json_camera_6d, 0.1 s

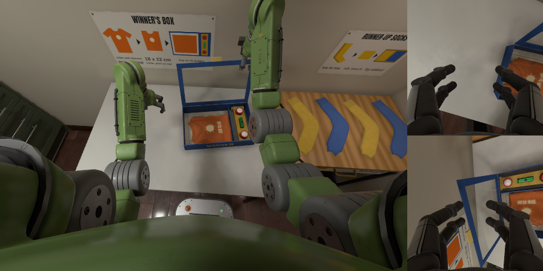R 179 -321 698, 4 5 100, -10 99 -4, 41, tips 18 -29 147, 18 28 147, -18 29 147, -18 -28 147. L -239 -117 752, -4 27 96, 97 -24 11, 73, tips 19 45 147, 18 -45 147, -18 -45 146, -18 45 147. Base. Camera 835, 0 -44 -90
{"right": {"position": [0.179, -0.321, 0.698], "rotation": [0.994, 0.099, -0.047, -0.100, 0.994, -0.041], "gripper": 0.041, "thumb": [0.018, -0.029, 0.147], "index": [0.018, 0.028, 0.147], "middle": [-0.018, 0.029, 0.147], "ring": [-0.018, -0.028, 0.147]}, "left": {"position": [-0.239, -0.117, 0.752], "rotation": [-0.255, -0.935, 0.246, 0.966, -0.235, 0.108], "gripper": 0.073, "thumb": [0.019, 0.045, 0.147], "index": [0.018, -0.045, 0.147], "middle": [-0.018, -0.045, 0.146], "ring": [-0.018, 0.045, 0.147]}, "base": [0.000, 0.000, 0.000]}

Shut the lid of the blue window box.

{"right": {"position": [0.146, -0.338, 0.707], "rotation": [0.997, 0.067, -0.031, -0.069, 0.997, -0.034], "gripper": 0.041, "thumb": [0.018, -0.029, 0.147], "index": [0.018, 0.029, 0.147], "middle": [-0.018, 0.029, 0.147], "ring": [-0.018, -0.028, 0.147]}, "left": {"position": [-0.262, -0.119, 0.753], "rotation": [-0.262, -0.936, 0.236, 0.964, -0.240, 0.117], "gripper": 0.078, "thumb": [0.019, 0.047, 0.147], "index": [0.018, -0.046, 0.147], "middle": [-0.018, -0.046, 0.146], "ring": [-0.018, 0.046, 0.147]}, "base": [0.000, 0.000, 0.000]}
